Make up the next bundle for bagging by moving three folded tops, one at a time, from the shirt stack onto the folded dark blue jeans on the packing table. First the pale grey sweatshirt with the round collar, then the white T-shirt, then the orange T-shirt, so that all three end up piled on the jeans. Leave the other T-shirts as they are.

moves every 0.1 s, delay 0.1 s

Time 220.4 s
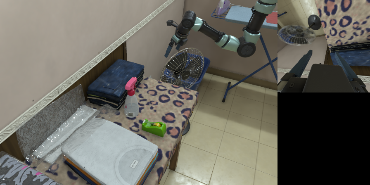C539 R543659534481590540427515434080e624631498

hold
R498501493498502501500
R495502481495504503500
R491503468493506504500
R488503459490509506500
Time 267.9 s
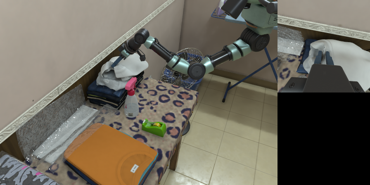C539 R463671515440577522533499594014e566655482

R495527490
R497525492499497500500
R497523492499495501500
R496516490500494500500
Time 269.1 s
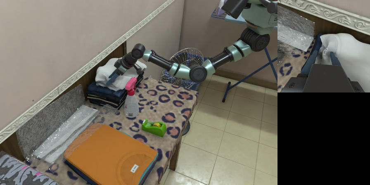C539 R457686502437577510513499599052e568659482

R495504492499495499500
R496502493499495499500
R497500494499496500500
hold
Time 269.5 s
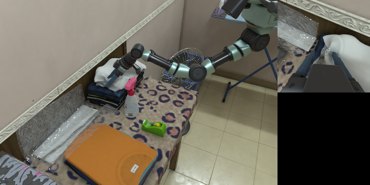C539 R456686500436577506507498600061e567658482

R498502496
hold
hold
hold
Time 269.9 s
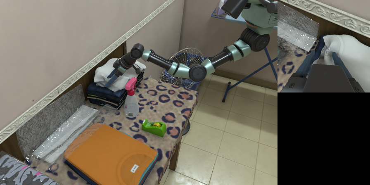C539 R456685499436577506507498600061e567658482

hold
R499495497
R499487497498499500519
R499475497498498500500
R500463499499497500500
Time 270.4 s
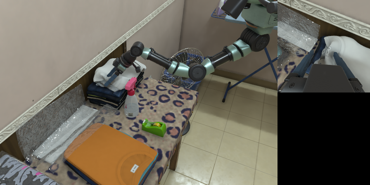C539 R456682498436577504506499600077e567657482

R502454499500497500500e490478496
R504452495500496499500
R509457482500493499500
R514466470500491500500
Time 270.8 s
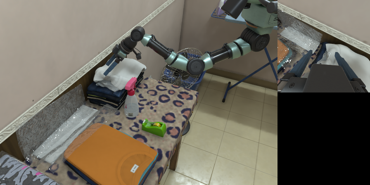C539 R457661496436577500500500600080e563648481

R516479458500489500500
R518491453500487499500
R519498451500487499500
R519499450500487499500
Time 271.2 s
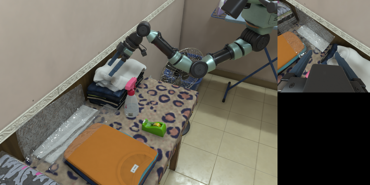C539 R465654477438577489482500598080e564647474

R520501451500487499500
R520504451500487499500
R519506451500487500500
R520508451500487500500e513508483
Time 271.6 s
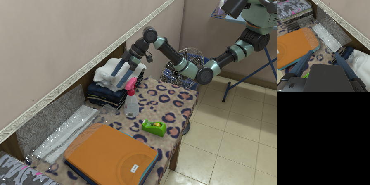C539 R473654455442578477463499593080e569650467

R520510452499487500500e513507483
R520513453499487500500
R520515454500487500500
R520516454500487500500
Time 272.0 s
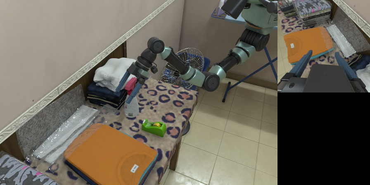C539 R482659434447578466445500584080e575655460

R519519455499487500500
R520521455499487500500
R520521456499487500500
R520521456500487500500
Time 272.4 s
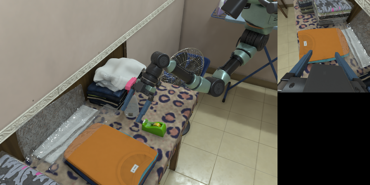C539 R491668414455577455430500571080e581659456

R519521457500488500500
R518520460499488500500
R515517467499490500500
R511512476500493500500
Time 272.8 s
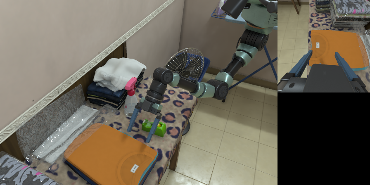C539 R499677395464577448418500557080e585661454

R506506488500496500500
R502501497
hold
hold
R495510494499500500500
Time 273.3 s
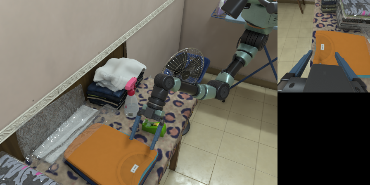C539 R501679391467577446415500553080e586661453

R491520487
R488527482499499501500
R487529480498499502500
R489527482
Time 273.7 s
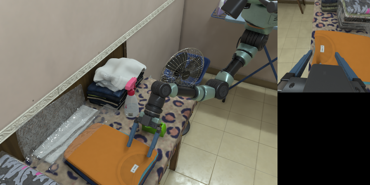C539 R498687386467577445415501552080e584659453

R491524486499500501500
R493520491
R496518495
R499517498
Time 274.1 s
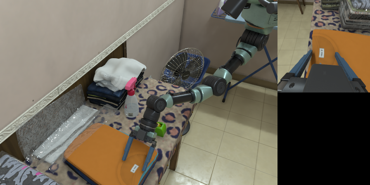C539 R494698379466575443414501551080e581655453

R500516499500500500490
R500512500500499500490
R500507500500499500490
R502506500500500499490
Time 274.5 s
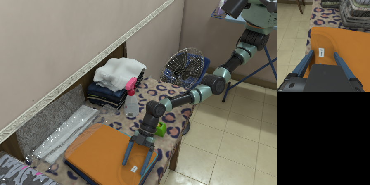C539 R493703379466574443414500551071e580654453

R502506500500500499490
R503507500501500499490
R502507500501500499490
R503508499501499498490
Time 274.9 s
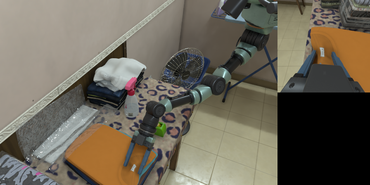C539 R493703379465574443414499552053e580655454

R503507500501499498490
R503508500501500498490
R504508499501500498490
R504507500500500499490
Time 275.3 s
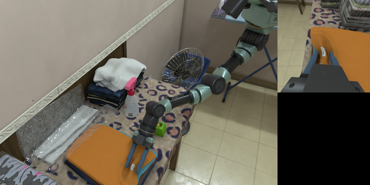C539 R493704379465574443414500552036e580654454

R504506500501499499490
R503506500501499498490
R503507500501500498490
R503507500501500498490
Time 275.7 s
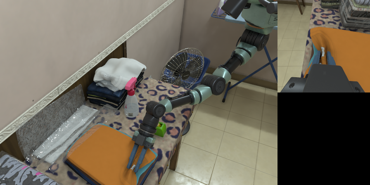C539 R493704379465574442414500551022e580654454

R503507500501499499490
R502506500501499499491
R503506500501500498491
R503506500501500498492
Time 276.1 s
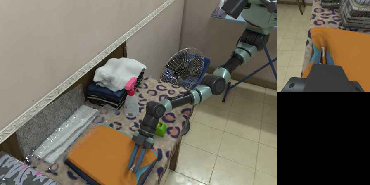C539 R493704378465574442414500551017e580654454

R503507500501500499492
R502507500501500499492
hold
hold
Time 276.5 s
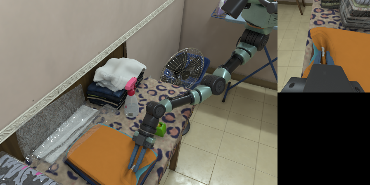C539 R493704378465574442414500552016e580654454

R501494502
R500479503501501499500
R498466505e502494494
R496455506500502499500
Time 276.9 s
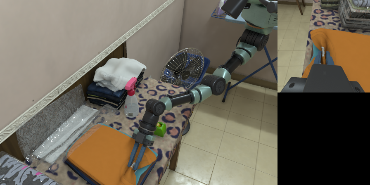C539 R493700379465574443415500552015e580655453

R495450507500503500500
R495450508500503500500
R495450510500504500500
R495450513500505500500
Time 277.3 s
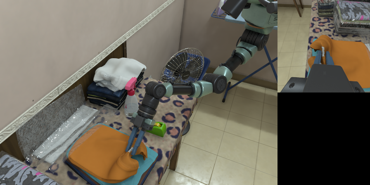C539 R491679382464575444416500555015e579650451

R495450514499506501500
R495451514499506501500
R496452515500507500500
R496451516499507500500
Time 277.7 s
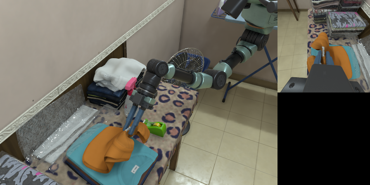C539 R489657388458574447421500562015e577643450

R495451516499507501500
R495452515499506501500
R496456514500506501500e494473499
R497463512500505500500e497475499
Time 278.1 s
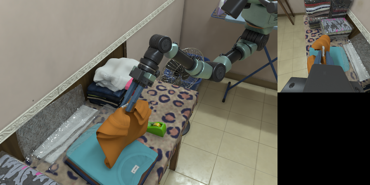C539 R487635395453573450428500569015e574633449

R498478507499503500500
R499493503
R500500500500501501500
hold
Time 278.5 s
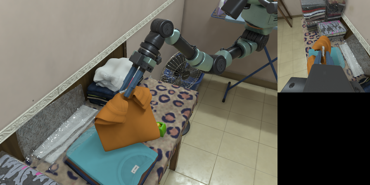C539 R486625399450573452431501573015e573626449

R500499500
hold
hold
hold
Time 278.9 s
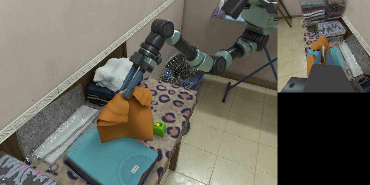C539 R486625399450572453432500573015e573626449

hold
hold
hold
hold
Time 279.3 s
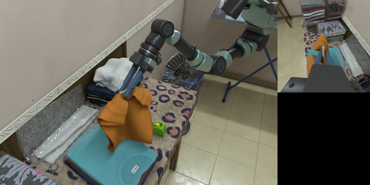C539 R486625399450572453432500573015e573626449

hold
hold
hold
hold
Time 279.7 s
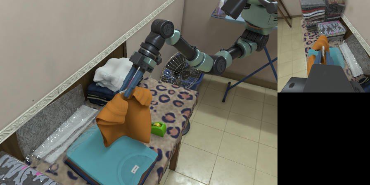C539 R486625399450572453432500573015e573626449

hold
hold
hold
hold
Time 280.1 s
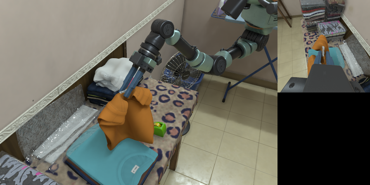C539 R486625399450572453432500573015e573626449

hold
hold
hold
hold
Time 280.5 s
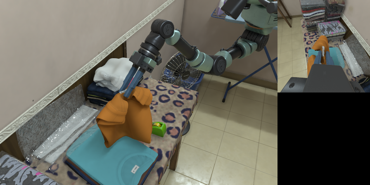C539 R486625399450572453432500573015e573626449

hold
hold
hold
hold
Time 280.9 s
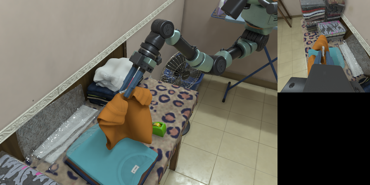C539 R486625399450572453432500573015e573626449

hold
hold
hold
hold
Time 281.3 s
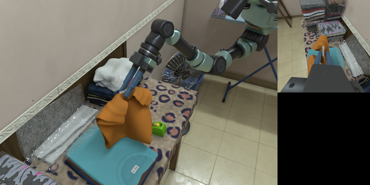C539 R486625399450572453432500573015e573626449

hold
hold
hold
hold
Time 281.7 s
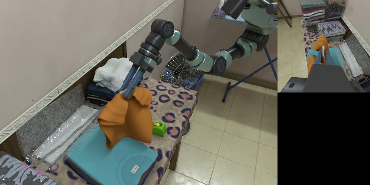C539 R486625399450572453432500573015e573626449

hold
hold
hold
hold
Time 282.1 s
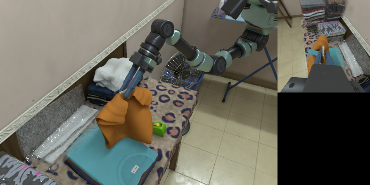C539 R486625399450572453432500573015e573626449

hold
hold
hold
hold
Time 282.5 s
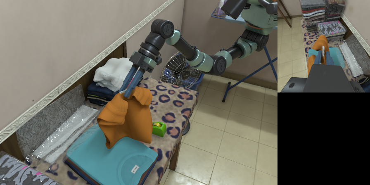C539 R486625399450572453432500573015e573626449

hold
hold
hold
hold
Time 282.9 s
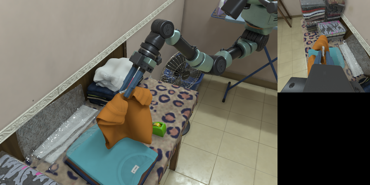C539 R486625399450572453432500573015e573626449

hold
hold
hold
hold
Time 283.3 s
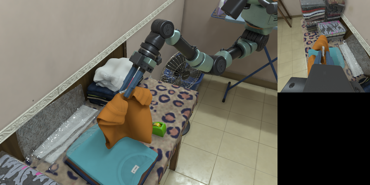C539 R486625399450572453432500573015e573626449

R500484510500502499500
R499467521501505499500
R498457528501507499500
R498457530501507499500
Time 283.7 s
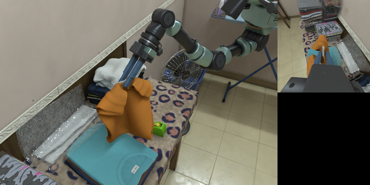C539 R485616405448573456435500576015e572622450

R497461536501509499500
R497467542501510499500
R497474548501512499500
R497481552501513499500
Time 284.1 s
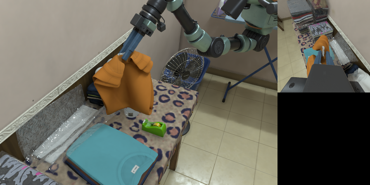C539 R484600422444575464446500584015e569610456

R497488554501513499500
R497492555500514499500
R497496556500514499500
R497497556501513499500
